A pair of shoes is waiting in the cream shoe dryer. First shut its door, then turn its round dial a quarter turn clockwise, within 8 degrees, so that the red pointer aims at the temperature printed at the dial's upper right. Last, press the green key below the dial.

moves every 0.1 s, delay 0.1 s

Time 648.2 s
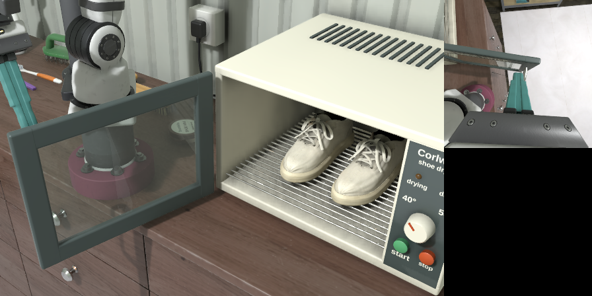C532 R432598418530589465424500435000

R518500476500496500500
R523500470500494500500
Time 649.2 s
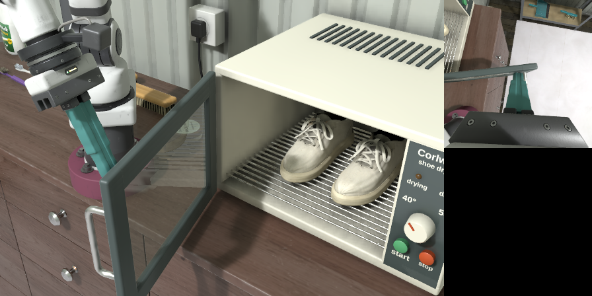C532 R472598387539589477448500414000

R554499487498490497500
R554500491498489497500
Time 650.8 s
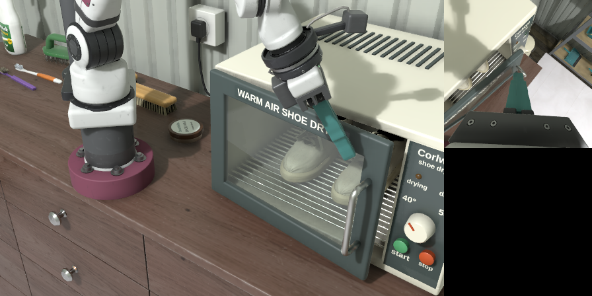C532 R545598401551586499498500400000

R511500510500497499500
R510500508500497500500
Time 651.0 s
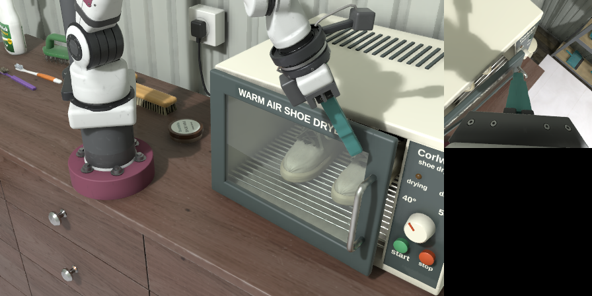C532 R548598404552586500500500400000

R508500508
R507499508500498499500
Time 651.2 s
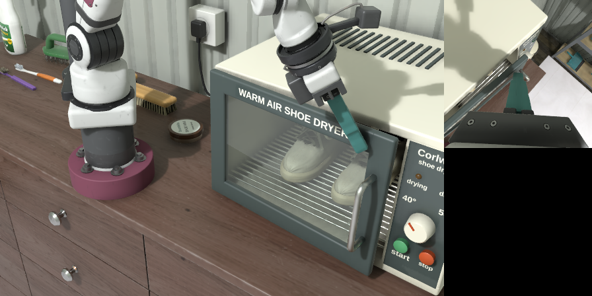C532 R549598405551586501502500400000

R507500508500498499500
R508500509501498500500
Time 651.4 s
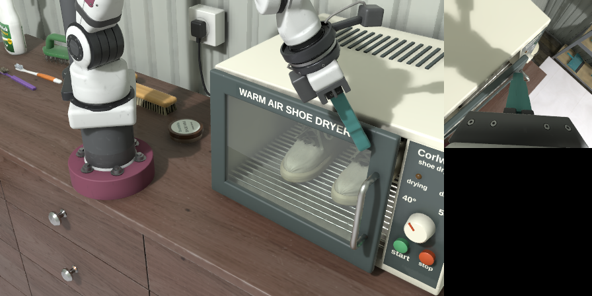C532 R551598406551586501503499400000

R508500509501498500500
R507500508501498499500
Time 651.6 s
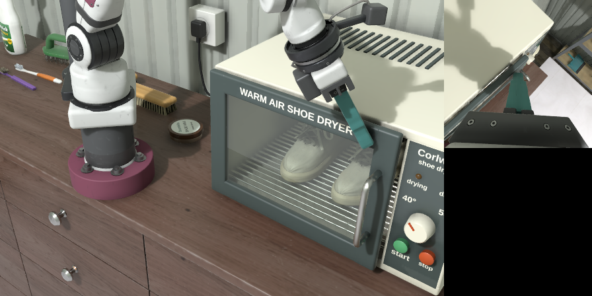C532 R552598408551586502504499400000

R506500506
R505500505501499499500
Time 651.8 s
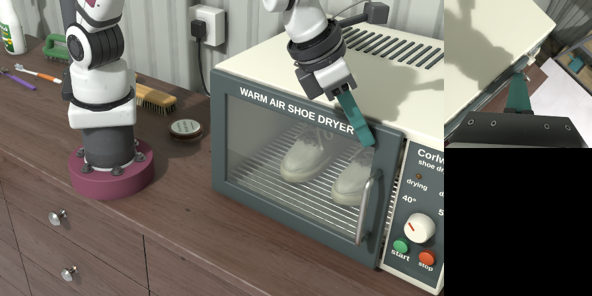C532 R552598408551586502505499400000

hold
hold
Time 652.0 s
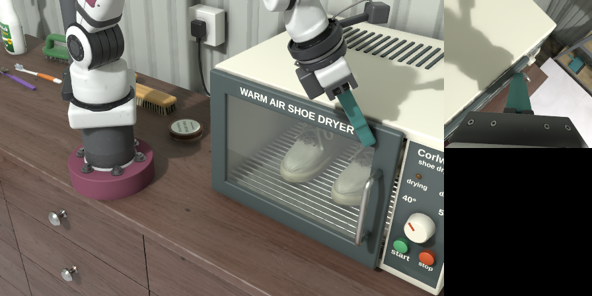C532 R552598408551586502505499400000

R500501495504500497500
R496502485507500495500
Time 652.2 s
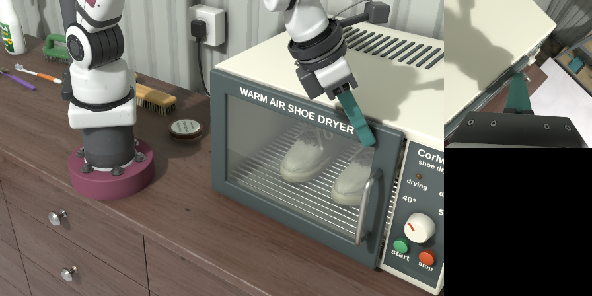C532 R552598408552586503505501400000

R500505480510500492500
R505507481513501490500
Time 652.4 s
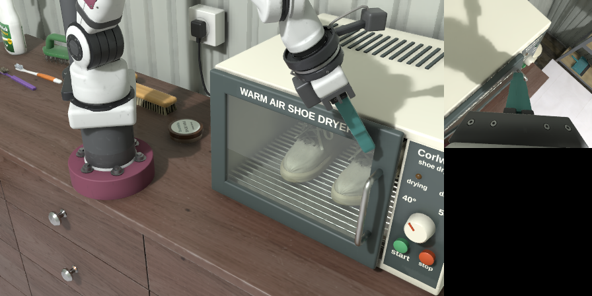C532 R552599403556582509505508400000

R509507483515501488500
R510508485516501488500
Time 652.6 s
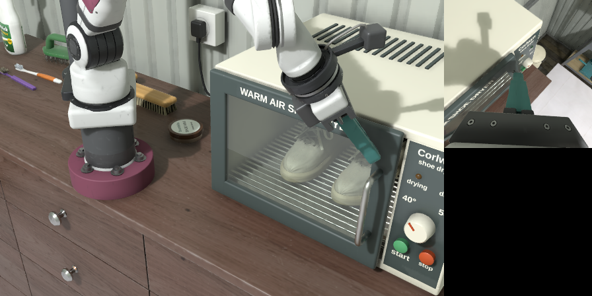C532 R554601400562576518506519402000

R510509487516501488500
R510510488515501488500
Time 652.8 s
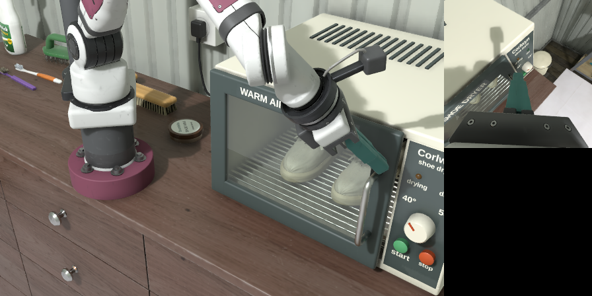C532 R555602398567570525507527404000

R509511489515501488500
R508512490515501488500
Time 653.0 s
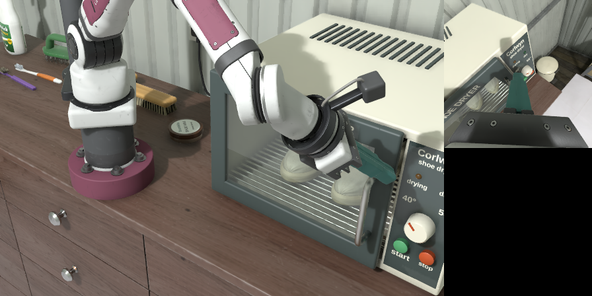C532 R558605395574558534510540409000

R508512492515501488500
R508513493515501488540
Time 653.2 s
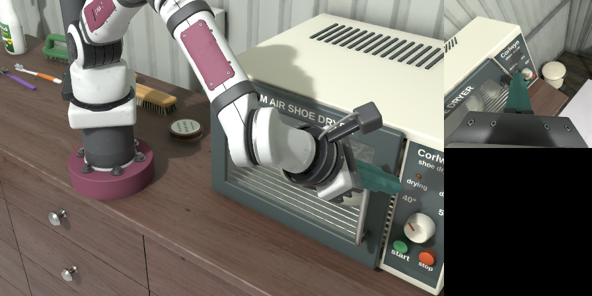C532 R560608393579547539513549414000

R507514493515501488540
R506514494515501488540
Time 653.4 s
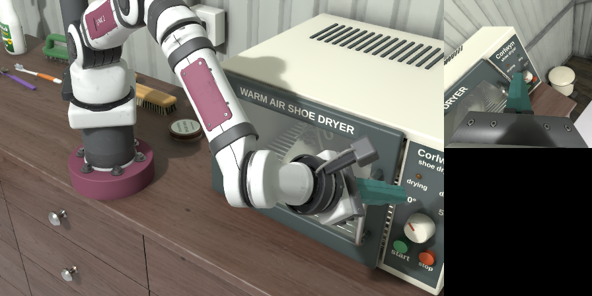C532 R561610392582538543517556419000

R506515495515501488540
R506516496515501488529
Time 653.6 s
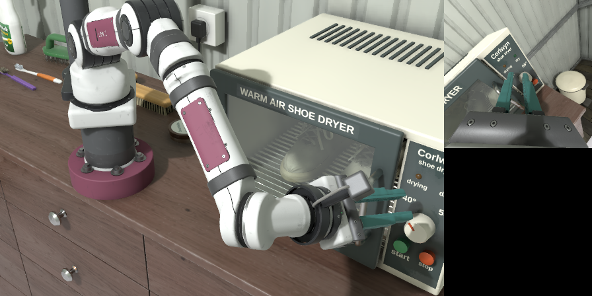C532 R563614390585523547523565427034

R506516497515501488500
R506516498515502488500
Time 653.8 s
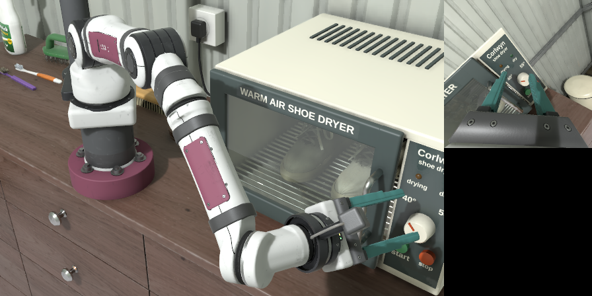C532 R564617390587513548527569433048

R506516500515502489500
R505516501515502489500
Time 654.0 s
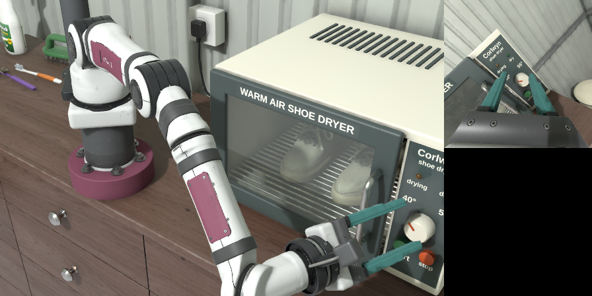C532 R565621389588497548534575443048

R506516503515502488500
R507514505514502488500
